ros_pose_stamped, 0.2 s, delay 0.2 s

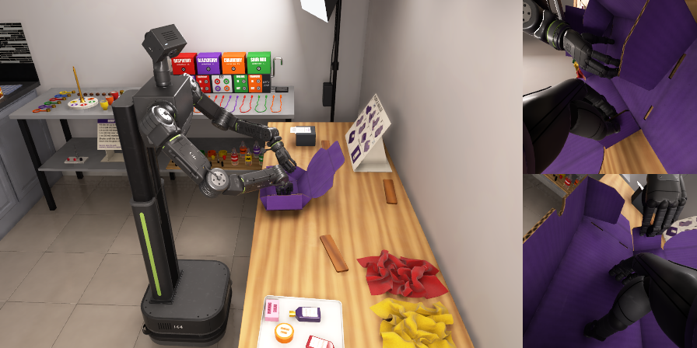R 525 -33 14, 1 2 -100, 24 97 2, 78, tips 14 -5 103, 18 86 105, 3 86 105, -11 85 102, -23 85 87. L 563 123 64, 60 4 -80, -7 100 0, 0, tips 11 -33 105, 18 -44 105, 3 -44 106, -11 -43 102, -24 -41 92. Base. Camera 567 -1558 1037, -7 86 -51, 100 7 -3
right_pose: {position: {x: 0.5246, y: -0.0326, z: 0.0135}, orientation: {x: 0.119, y: 0.993, z: 0.009, w: 0.005}}
right_gripper: {position: 0.0783}
right_thumb: {thumb_x: 0.0141, thumb_y: -0.0050, thumb_z: 0.1033}
right_index: {index_x: 0.0179, index_y: 0.0856, index_z: 0.1051}
right_middle: {middle_x: 0.0027, middle_y: 0.0863, middle_z: 0.1049}
right_ring: {ring_x: -0.0109, ring_y: 0.0855, ring_z: 0.1017}
right_little: {little_x: -0.0231, little_y: 0.0849, little_z: 0.0874}
left_pose: {position: {x: 0.5628, y: 0.1230, z: 0.0643}, orientation: {x: -0.033, y: 0.948, z: 0.010, w: 0.315}}
left_gripper: {position: 0.0000}
left_thumb: {thumb_x: 0.0108, thumb_y: -0.0328, thumb_z: 0.1046}
left_index: {index_x: 0.0176, index_y: -0.0440, index_z: 0.1050}
left_middle: {middle_x: 0.0028, middle_y: -0.0442, middle_z: 0.1056}
left_ring: {ring_x: -0.0111, ring_y: -0.0430, ring_z: 0.1022}
left_little: {little_x: -0.0237, little_y: -0.0411, little_z: 0.0916}
base: {forward: 0.0000, left: 0.0000, turn_left: 0.000}

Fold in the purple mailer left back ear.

right_pose: {position: {x: 0.5238, y: -0.0342, z: -0.0017}, orientation: {x: 0.120, y: 0.993, z: 0.000, w: -0.001}}
right_gripper: {position: 0.0768}
right_thumb: {thumb_x: 0.0115, thumb_y: -0.0030, thumb_z: 0.1033}
right_index: {index_x: 0.0180, index_y: 0.0856, index_z: 0.1051}
right_middle: {middle_x: 0.0007, middle_y: 0.0873, middle_z: 0.1069}
right_ring: {ring_x: -0.0109, ring_y: 0.0856, ring_z: 0.1017}
right_little: {little_x: -0.0230, little_y: 0.0845, little_z: 0.0877}
left_pose: {position: {x: 0.5490, y: 0.1226, z: 0.0540}, orientation: {x: -0.033, y: 0.946, z: 0.010, w: 0.322}}
left_thumb: {thumb_x: 0.0168, thumb_y: -0.0528, thumb_z: 0.0957}
left_index: {index_x: 0.0172, index_y: -0.0390, index_z: 0.1030}
left_middle: {middle_x: 0.0035, middle_y: -0.0406, middle_z: 0.1033}
left_ring: {ring_x: -0.0091, ring_y: -0.0370, ring_z: 0.0992}
left_little: {little_x: -0.0235, little_y: -0.0418, little_z: 0.0916}
base: {forward: -0.0001, left: 0.0000, turn_left: 0.000}
